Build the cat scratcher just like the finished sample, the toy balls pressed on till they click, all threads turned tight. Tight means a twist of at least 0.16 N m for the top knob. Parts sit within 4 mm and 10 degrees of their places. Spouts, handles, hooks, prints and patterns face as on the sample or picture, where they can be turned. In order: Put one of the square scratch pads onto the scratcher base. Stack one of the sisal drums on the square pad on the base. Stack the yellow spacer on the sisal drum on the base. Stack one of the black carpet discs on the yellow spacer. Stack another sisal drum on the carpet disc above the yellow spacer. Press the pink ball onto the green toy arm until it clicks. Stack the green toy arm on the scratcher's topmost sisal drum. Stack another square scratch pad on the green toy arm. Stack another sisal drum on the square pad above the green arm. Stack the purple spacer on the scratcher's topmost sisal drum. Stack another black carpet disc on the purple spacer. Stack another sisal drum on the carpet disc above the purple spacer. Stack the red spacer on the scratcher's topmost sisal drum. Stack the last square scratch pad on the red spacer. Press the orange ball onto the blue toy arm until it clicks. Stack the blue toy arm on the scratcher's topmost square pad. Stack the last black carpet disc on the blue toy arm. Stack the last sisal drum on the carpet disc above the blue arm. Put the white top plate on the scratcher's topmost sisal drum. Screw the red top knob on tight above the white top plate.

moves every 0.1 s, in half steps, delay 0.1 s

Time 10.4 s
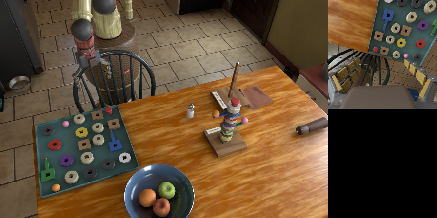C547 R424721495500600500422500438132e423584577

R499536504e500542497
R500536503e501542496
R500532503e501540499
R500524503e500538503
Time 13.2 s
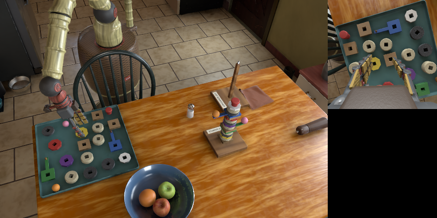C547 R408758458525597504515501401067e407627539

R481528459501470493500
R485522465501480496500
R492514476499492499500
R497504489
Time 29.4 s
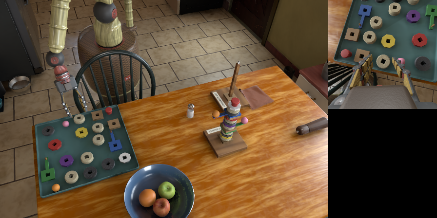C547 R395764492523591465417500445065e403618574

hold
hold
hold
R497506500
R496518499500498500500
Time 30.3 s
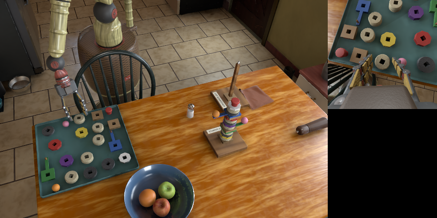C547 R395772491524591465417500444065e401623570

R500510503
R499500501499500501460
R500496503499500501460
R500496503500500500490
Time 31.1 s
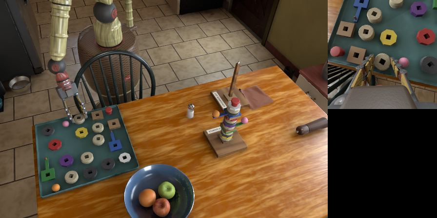C547 R395774491524591465417500444054e401625570

R501484501
R501468501
R501444501
R504424504
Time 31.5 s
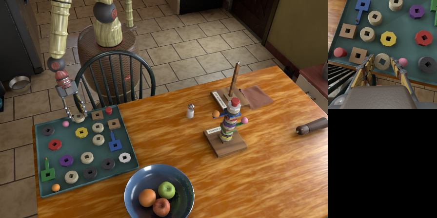C547 R395770491524591465417500444054e402623571

R520408507
R536404511
R556410513500496500500
R574422516
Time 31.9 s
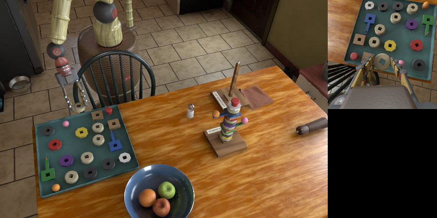C547 R402748493523590464418499443054e409608584

R586436518501496499500
R592446521501494499500
R595450521
R596452522500496497500
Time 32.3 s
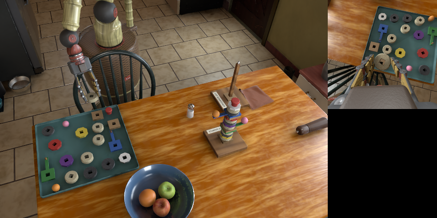C547 R419738496524591465419499441054e416602592

R596452522501494499500
R596454522501494499500
R596456522
R597456520500496497500
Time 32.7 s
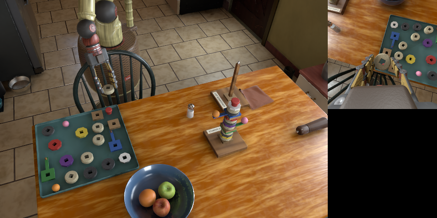C547 R442727501525591466421499439054e423596603

R599456522500494497500
R599460522500494497500
R599462522501494499500
R599462522501494499500
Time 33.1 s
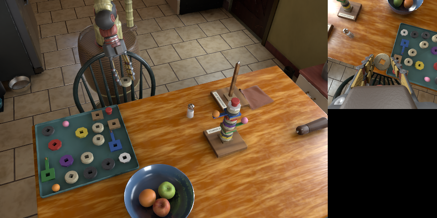C547 R461720505526591466422499437054e425594608

R600464520
R600466520500496497500
R602466522500494497500
R602468522501494499500
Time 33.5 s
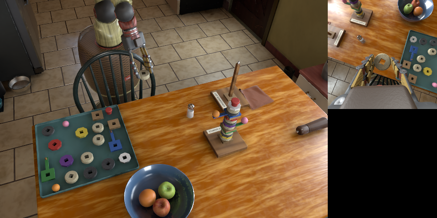C547 R483712509527591467424499435054e427592610

R602470522501494499500
R602474522500494497500
R603474520
R602476522500494497500
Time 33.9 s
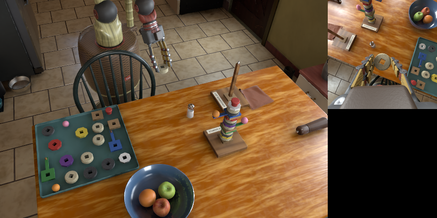C547 R508706514528590468427499432054e432591607

R602478522501494499500
R603480520501494499500
R605482521
R602484522500496497500
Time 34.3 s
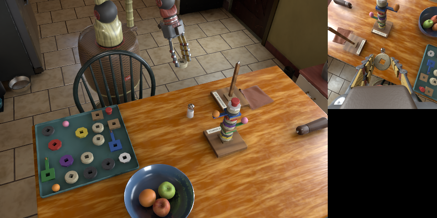C547 R528703518529591470429499430054e439592604

R602486522500494497500
R602486522500494497500
R603488520500494497500
R603490520
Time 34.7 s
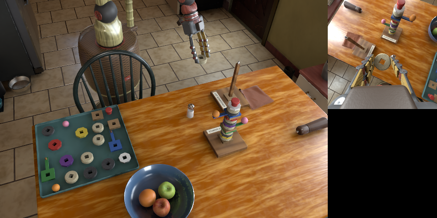C547 R554700523531591471432499427054e453595598

R602492522500496497500
R602492522500496497500
R600492520500496497500
R597492520
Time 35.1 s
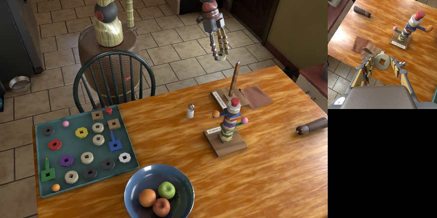C547 R577699528531591472434500425054e468601594

R592494518
R582496517500498497500
R557496514
R532494507
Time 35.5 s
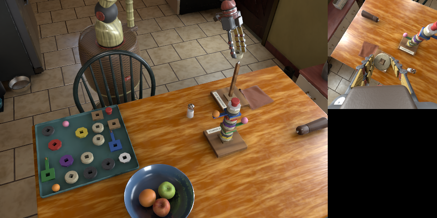C547 R594699531532590472434500425054e478606593

R510494504
hold
hold
hold
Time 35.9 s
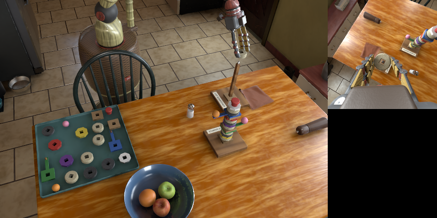C547 R597699532533590472434500425054e481608593

hold
hold
R496494499
R493494499
hold
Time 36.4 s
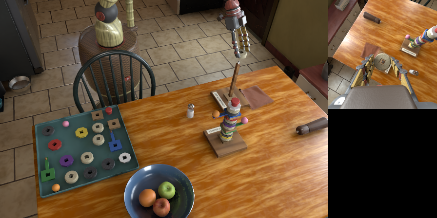C547 R597699531533590472434500425054e481608592

hold
R497496500
hold
R497502500
R497512500
R497526500
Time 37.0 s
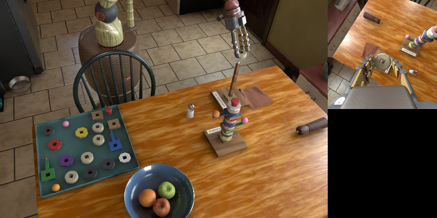C547 R597699531533590472434500425054e481608592

R499536499500500497500
R499540499
R496536499
R496528502
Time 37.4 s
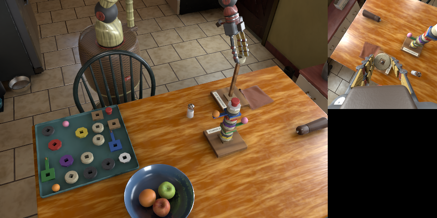C547 R597707531534590472434501425054e483610591

R496524502
R496530502
R497546500
R497562500
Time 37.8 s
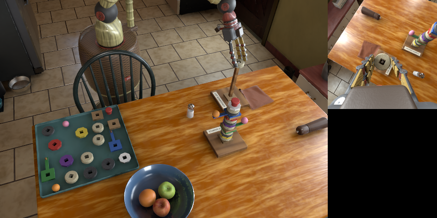C547 R597714531534590472434501425054e484612591

R497572500
R497576500
R497578500
R497578500
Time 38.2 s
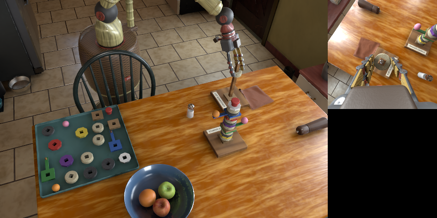C547 R597730531534590472434501425054e489618589

R497578500
R497578500
R497578500
R499576499
